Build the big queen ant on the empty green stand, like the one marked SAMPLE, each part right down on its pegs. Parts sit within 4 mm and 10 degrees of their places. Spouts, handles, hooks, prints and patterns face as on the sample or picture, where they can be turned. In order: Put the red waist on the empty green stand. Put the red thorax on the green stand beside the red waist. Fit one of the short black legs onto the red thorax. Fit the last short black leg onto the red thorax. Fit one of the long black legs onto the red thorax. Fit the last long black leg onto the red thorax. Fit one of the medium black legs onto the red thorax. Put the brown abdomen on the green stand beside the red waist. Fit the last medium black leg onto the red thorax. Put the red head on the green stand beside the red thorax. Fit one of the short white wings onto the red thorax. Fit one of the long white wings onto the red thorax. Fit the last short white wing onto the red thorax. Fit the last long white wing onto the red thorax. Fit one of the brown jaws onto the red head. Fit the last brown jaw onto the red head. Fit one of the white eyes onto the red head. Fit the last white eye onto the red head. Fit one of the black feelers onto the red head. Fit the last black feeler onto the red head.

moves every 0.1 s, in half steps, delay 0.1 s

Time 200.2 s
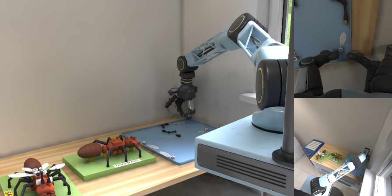C513 R546635719494599513457486589021t500477658i530624657m500521660r470618663e595524613

Rr500505496
Rr500505496
R502502499r500503497
R503516498501498502500
R505530496500498503500r500502498
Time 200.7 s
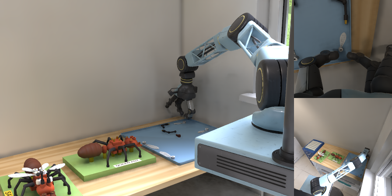C513 R546635719494599513457486589021t500477658i530624657m500521660r470623658e595524613

R503536498
R502532499
R499518498
hold
R500500500
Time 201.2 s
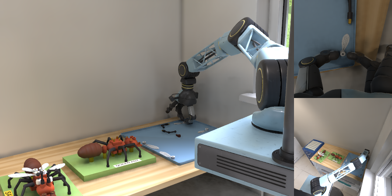C513 R546642719493599513456486589021t500477658i530624657m500521660r470624657e596528613

Rt500502500m500499500
Rt500505500m500495500
hold
Rt500504500m500495500
Rt500503500m500495500
Rt500503500m500495500
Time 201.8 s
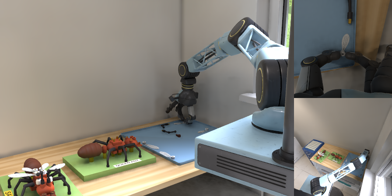C513 R546642719493599513456485589011t500481658i530624657m500516660r470625657e596528613

Rt500503500m500495500
Rt500500499i500499501m500498499r500499501
Rt500502498i500495504m500496497r500495504
Ri500493506r500493506
Rt500504498i500492506m500494497r500493506
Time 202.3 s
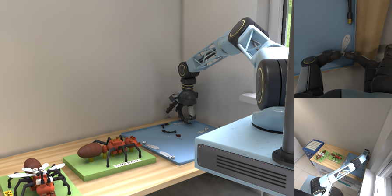C513 R546642719493599513456485589009t500482658i530622659m500514660r470622659e596528613

Ri500492506m500493497r500492506
Rt500505498i500492506m500492496r500493505
R499496498i500493505m500491496r500494504
R493478488t500506497i500492505r500493505e511478494
R482456473i500493504m500490495r500492505e513454490
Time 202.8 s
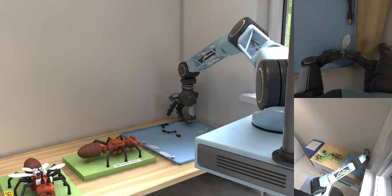C513 R546642719493599513456486589008t500482658i530611668m500514660r470612667e596528613

R462448443500494500500i500493504m500489494r500493504e515430484
R445456416500486500500t500507496i500493504r500494503
R434466395499480498500t500508496i500493504m500488493r500494503
R431470387497480500500i500494503r500493504
R427474385497478500500i500495502r500493503e495430474
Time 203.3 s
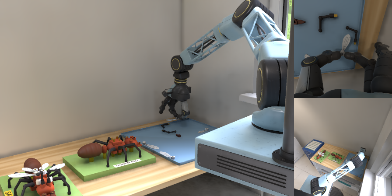C513 R534631700492599513448485584008t500482658i530600674m500513660r470602673e599510609

R428476387497478500500e494438475
R429474385497478500500i500497501r500497501e488440474
R425474383498478501500e480442473
R425474383498476501500e477446472
R427476385497476500500e474452475
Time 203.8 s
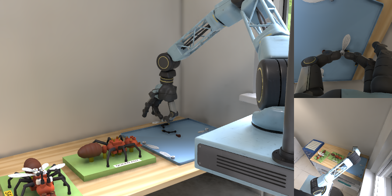C513 R515625671490599511433485572008t500482658i530595676m500514660r470595676e595492602

R426474388497478500500e471456474
R425476386497478500500e468460474
R427474385498478501500e465462474
R427476385498478501500e464464475
R427476385500476500500e462466476
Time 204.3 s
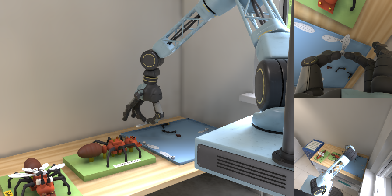C513 R496618642488599508419485557008t500482658i530595676m500514660r470595676e587480594

R428476387500476500500e459470476
R428474387498478501500e456472475
R426474388498478501500e455476474
R430480393498480501500e455480476
R435486399500480500500e456486481
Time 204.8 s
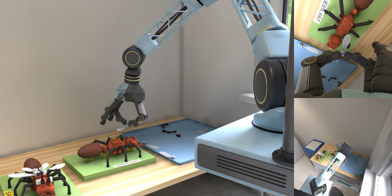C513 R477612613486599506410485540008t500482658i530595676m500514660r470595676e575472587

R450498420500484500500
R464512442498488501500
R479522468498494501500
R491526484
R498524494
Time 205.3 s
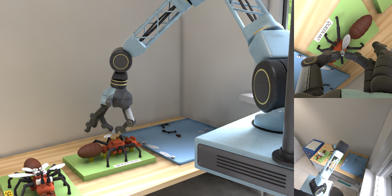C513 R467614597486599505406485530008t500482658i530595676m500514660r470595676e565470584

R502518499
R501508502
hold
hold
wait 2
R500502500505490496500
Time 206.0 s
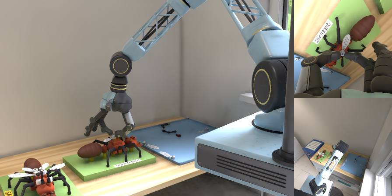C513 R466617596485599504406485530008t500482658i530595676m500514660r470595676e563472585

R501504502507484492500
R500508500505488494500
R501510502
R501510502
R500508500
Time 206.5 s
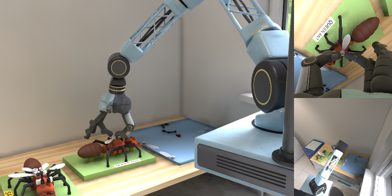C513 R467618597489599507403487523008t500482658i530595676m500514660r470595676e561472585

R500506500
R500504500
hold
hold
R500506500e505508506
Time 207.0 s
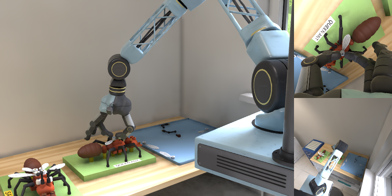C513 R467619597489599507403487523008t500482658i530595676m500514660r470595676e560473585

R500510500e502510509
R500514500498500501500e499510508
R500516500e496508505
R500516500e495510506
R500516500
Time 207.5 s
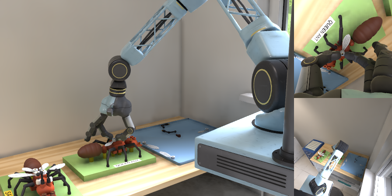C513 R467621597488599506403487523008t500482658i530595676m500514660r470595676e560474586

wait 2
R498512501
hold
Rt500506498m500489495r500499501
R500508500t500502499m500496498r500499500
R500504500t500499500m500500501r500500499
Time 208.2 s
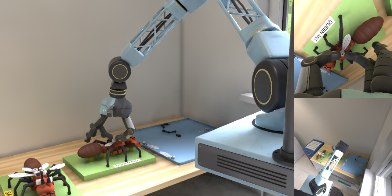C513 R467622597488599506404487523009t500482657i530595676m500514659r470595676e560475587

R500502500m500501500r500501500
R500498500t500499500r500501500
R500488500t500498500m500502500
R500476500i500502499m500502500r500501499
R500468500i500513493m500503500r500513493
